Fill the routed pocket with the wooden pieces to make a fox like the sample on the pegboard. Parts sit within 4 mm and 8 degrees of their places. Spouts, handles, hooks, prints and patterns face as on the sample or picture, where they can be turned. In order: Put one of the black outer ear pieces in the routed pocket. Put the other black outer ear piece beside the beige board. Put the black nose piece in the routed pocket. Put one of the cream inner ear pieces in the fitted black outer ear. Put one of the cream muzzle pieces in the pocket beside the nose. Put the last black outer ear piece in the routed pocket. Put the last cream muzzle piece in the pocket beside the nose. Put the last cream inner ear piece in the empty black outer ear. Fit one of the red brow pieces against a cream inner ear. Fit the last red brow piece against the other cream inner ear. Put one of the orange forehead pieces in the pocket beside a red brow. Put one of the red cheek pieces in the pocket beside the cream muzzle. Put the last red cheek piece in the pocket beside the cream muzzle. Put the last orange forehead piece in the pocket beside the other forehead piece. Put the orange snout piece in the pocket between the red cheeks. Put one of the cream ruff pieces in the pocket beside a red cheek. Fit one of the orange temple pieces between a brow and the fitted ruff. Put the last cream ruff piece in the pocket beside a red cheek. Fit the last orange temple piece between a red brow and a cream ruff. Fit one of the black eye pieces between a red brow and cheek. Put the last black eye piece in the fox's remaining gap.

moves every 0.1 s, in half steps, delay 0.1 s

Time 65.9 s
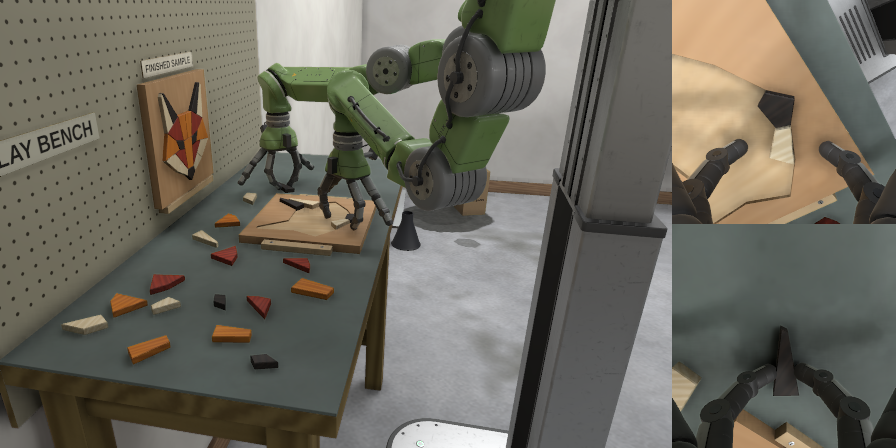C524 R464608570500600500582500557126t518398629i518607625m482516648r482486647e532532535 L506604502500600500566500425126t518603629i518394625m482459647r482541647e542560437

R503498497 L500484498
R503488497 L495476495500504500500
R501474496 L484472485500512500500
R500460490500496502500 L456472461500536500500
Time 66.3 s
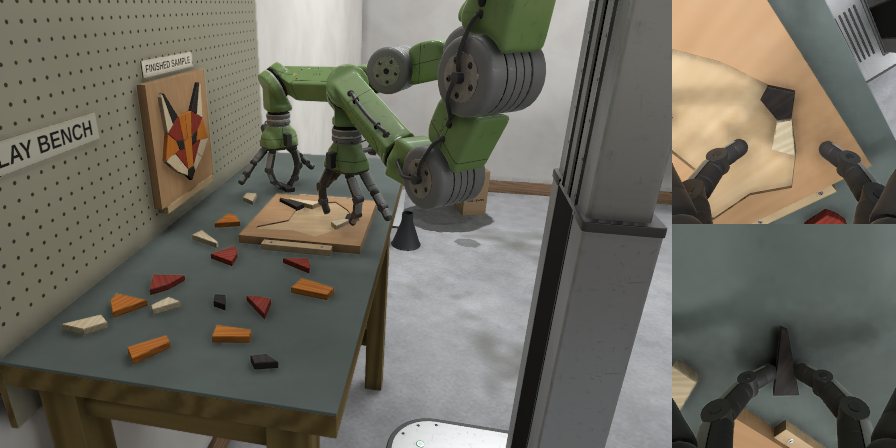C524 R465607570500600500582500557126t518398629i518607625m482516648r482486647e532532535 L505600502500600500565500424126t518603629i518393625m482459647r482541647e542560437

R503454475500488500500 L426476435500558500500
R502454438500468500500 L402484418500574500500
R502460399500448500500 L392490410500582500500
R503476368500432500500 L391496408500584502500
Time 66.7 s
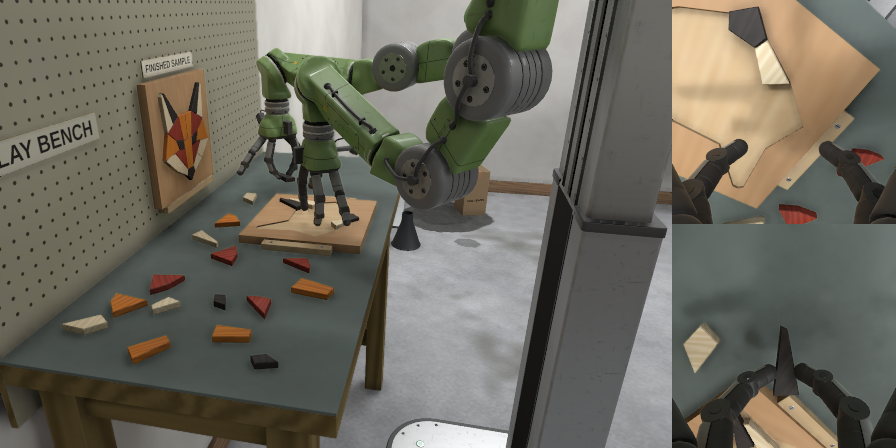C524 R464598562499600500572501569126t518398629i518607625m482516648r482486647e535530532 L489596489501600500528500404126t518603629i518393625m482459647r482541647e538559434

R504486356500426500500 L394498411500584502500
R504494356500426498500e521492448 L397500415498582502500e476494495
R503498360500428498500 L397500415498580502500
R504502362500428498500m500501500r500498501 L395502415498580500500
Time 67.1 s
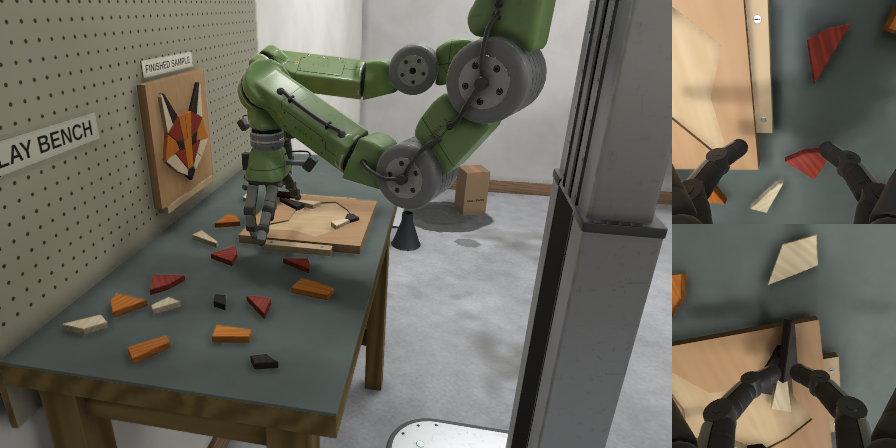C524 R465595533500600501529500596126t518398629i518607625m482511646r482491646e541530520 L468596471500600501470501404126t518603629i518393625m482459647r482541647e531556431

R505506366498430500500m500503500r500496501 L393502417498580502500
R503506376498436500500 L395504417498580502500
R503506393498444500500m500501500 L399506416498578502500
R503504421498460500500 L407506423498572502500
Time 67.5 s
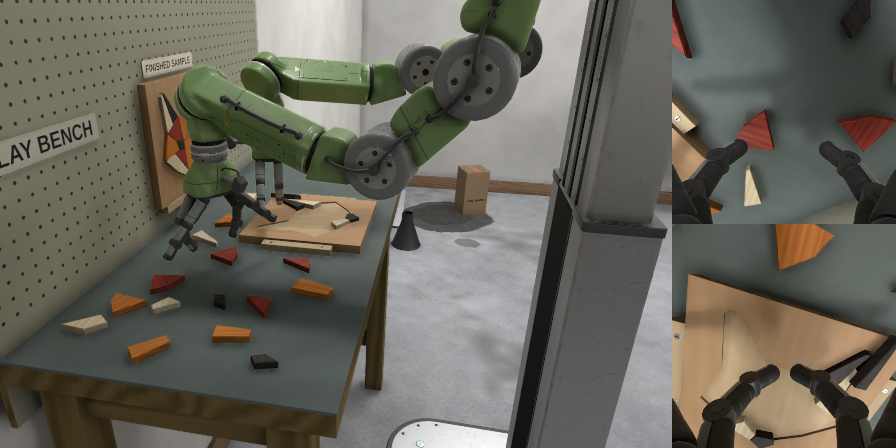C524 R465596507500600501482499598126t518398629i518607625m482513646r482488646e543529512 L446597454501600500424501435126t518603629i518393625m482459647r482541647e518552429

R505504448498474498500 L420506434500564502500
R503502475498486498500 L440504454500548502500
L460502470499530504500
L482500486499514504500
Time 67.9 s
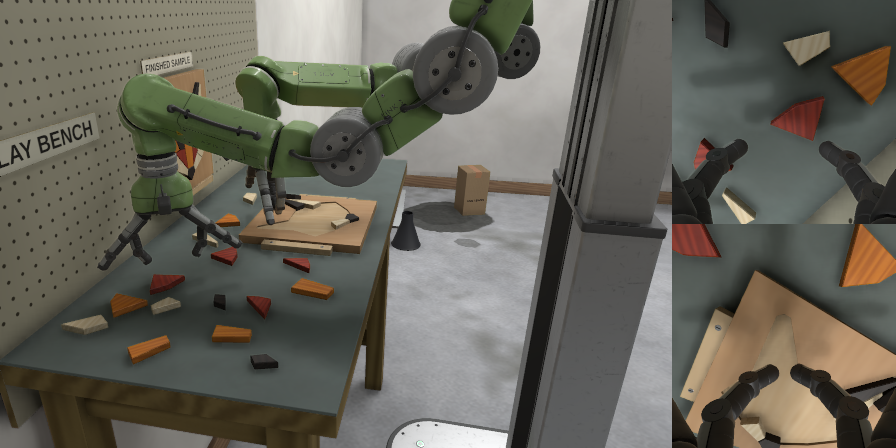C524 R465597497500600500465500594126t518398629i518607625m482513646r482487646e542529508 L431598442501600500405501470126t518603629i518393625m482459647r482541647e506546426

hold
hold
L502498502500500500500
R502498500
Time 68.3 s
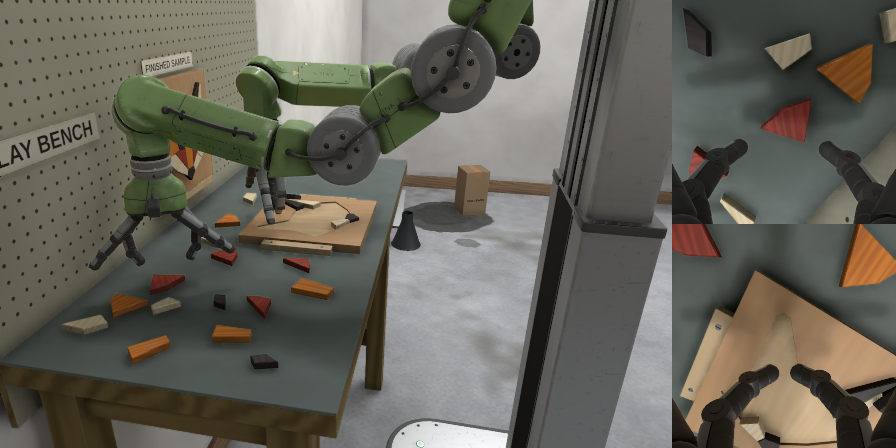C524 R466597498500600500466500594126t518398629i518607625m482513646r482487646e542529508 L429598440500600500404500474126t518603629i518393625m482459647r482541647e505545426

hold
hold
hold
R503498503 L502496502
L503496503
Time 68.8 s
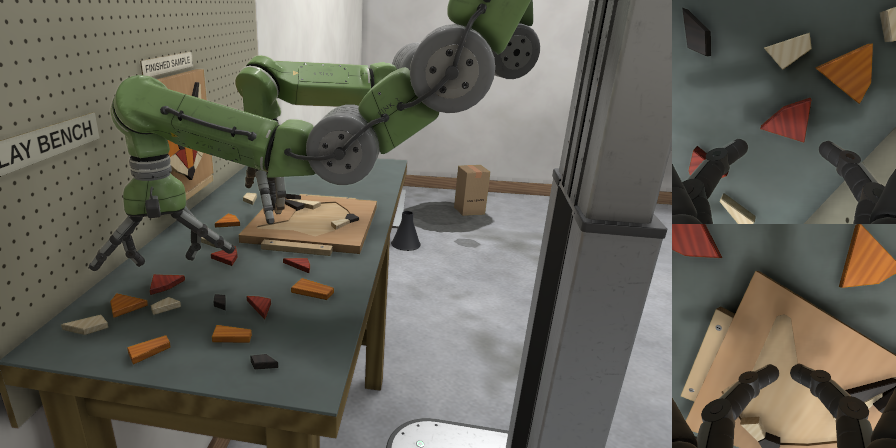C524 R465597498500600500466500594126t518398629i518607625m482513646r482487646e542529508 L429599440500600500403500474126t518603629i518393625m482459647r482541647e505545426

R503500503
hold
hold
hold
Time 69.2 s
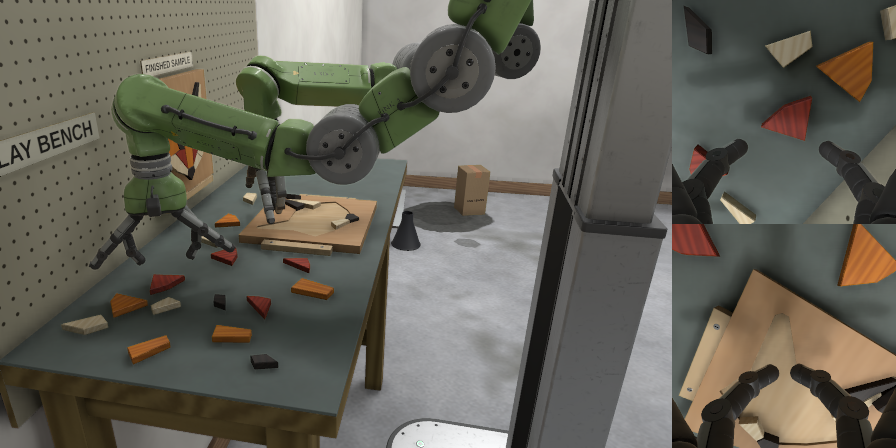C524 R466597498500600500466500594126t518398629i518607625m482513646r482487646e542529508 L429598441500600500403500474126t518603629i518393625m482459647r482541647e505545426

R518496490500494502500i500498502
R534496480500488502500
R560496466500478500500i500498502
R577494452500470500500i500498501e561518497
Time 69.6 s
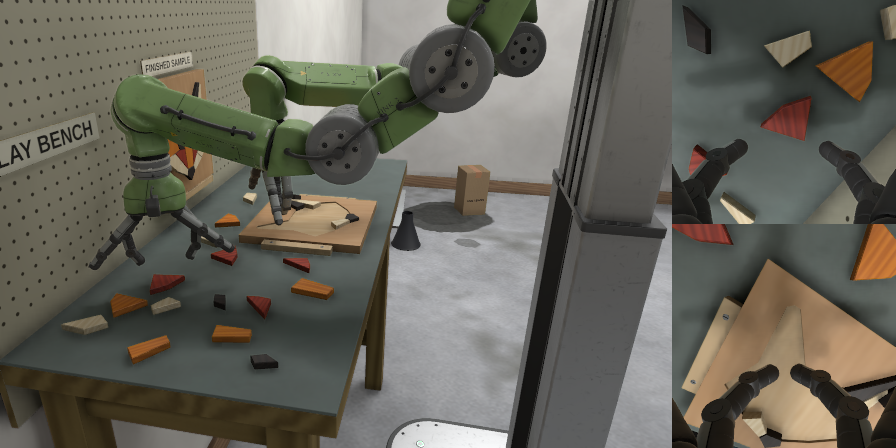C524 R470597496499600500460500592126t518398629i518605627m482513646r482487646e545530508 L429598441500600500403500474126t518603629i518393625m482459647r482541647e505545426

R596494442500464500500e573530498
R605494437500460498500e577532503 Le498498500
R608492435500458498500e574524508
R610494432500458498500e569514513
